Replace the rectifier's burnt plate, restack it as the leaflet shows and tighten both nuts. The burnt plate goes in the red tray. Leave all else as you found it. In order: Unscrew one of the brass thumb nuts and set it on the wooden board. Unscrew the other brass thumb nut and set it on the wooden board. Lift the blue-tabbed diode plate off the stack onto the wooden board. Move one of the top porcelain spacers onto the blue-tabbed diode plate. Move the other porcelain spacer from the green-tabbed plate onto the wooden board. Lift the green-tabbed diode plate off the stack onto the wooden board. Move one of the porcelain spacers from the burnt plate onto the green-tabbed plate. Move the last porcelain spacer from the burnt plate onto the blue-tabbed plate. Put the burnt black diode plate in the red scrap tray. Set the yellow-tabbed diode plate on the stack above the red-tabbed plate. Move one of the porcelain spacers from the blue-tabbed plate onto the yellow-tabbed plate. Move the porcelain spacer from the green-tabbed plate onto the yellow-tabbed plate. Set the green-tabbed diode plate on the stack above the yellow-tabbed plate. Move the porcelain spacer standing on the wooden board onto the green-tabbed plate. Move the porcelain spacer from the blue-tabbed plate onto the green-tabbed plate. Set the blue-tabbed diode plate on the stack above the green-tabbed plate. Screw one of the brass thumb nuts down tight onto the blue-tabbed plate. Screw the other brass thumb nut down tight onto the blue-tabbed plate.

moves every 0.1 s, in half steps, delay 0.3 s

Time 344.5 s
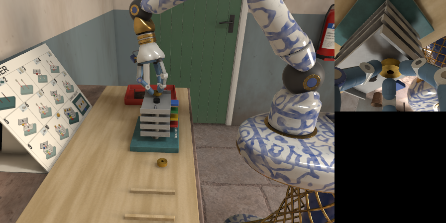C527 R493581450522593472595486528019t500480646i517511645m489505643e550496438

Rt500502499i498498499
Rt500499500i501500500m499501500
Rt500499500i501501500m498501501
Rt500499500i502501500m497502501
Rt500499500i502501500
Rm498501500
R500500500i500499500
Ri498499500
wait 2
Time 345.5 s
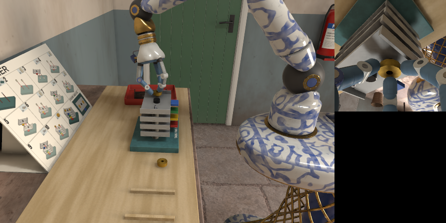C527 R493581451522594472595486528021t500477647i518511645m491505642e550496438

hold
R500498500502500501500
R501496498510500507500
R502494497519500515500
R503494495525500520500
R505496496527500521500
R504498498527500521500i501500500m496502502
R502498497523492520500t500499500i502500501m492504503
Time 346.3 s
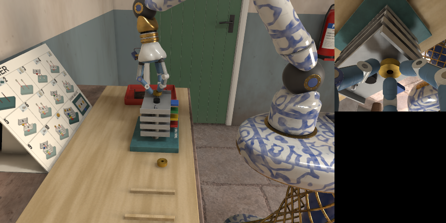C527 R493581450513598484596492527020t500477647i517511645m491505642e557491434

R501498498514454515500i503500501m491505504
R500500500505412506500m492505503
R500502500503390499500m493505503
R500500500501386498500m496503502
R500498500500388500500i501501501
